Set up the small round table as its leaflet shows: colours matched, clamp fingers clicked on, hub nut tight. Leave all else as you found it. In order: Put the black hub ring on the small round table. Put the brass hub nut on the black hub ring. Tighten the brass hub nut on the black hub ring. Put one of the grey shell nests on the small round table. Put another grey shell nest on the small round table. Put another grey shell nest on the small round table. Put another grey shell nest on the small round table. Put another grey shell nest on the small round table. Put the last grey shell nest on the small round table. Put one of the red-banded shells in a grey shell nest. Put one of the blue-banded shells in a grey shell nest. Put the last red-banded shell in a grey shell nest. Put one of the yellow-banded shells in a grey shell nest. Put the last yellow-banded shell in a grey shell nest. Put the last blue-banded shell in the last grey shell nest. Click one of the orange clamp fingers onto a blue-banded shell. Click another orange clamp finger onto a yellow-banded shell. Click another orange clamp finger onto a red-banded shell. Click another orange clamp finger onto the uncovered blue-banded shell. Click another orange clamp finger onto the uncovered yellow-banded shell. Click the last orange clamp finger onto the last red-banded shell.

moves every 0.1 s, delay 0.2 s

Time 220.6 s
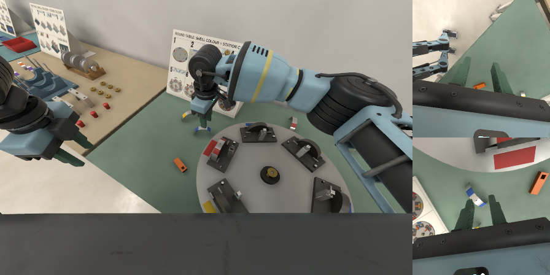C554 R499599338500600500466500406029e566547303 L422579292500600500495500600040e360533248 E500554

R496508510500483500500
R498505506501490500500
hold
R500500500500499500500
hold
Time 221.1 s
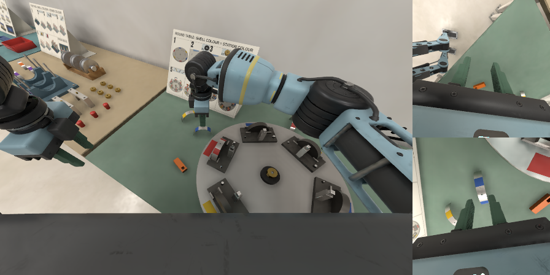C554 R496604344500600500500500400029e562549302 L422579292500600500495500600040e360533248 E500554

hold
R499503499
R499507499
R500512499
R500515499
R499516499
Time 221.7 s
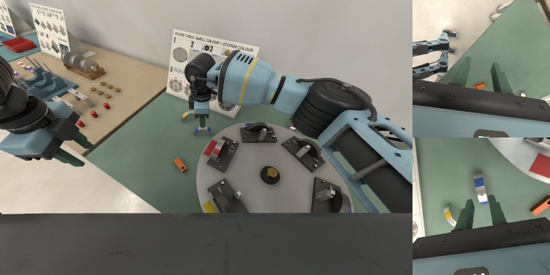C554 R496606344500600500500500400029e562550302 L422579292500600500495500600040e360533248 E500554

R499516499
R500513499
R500508500
hold
R500501500
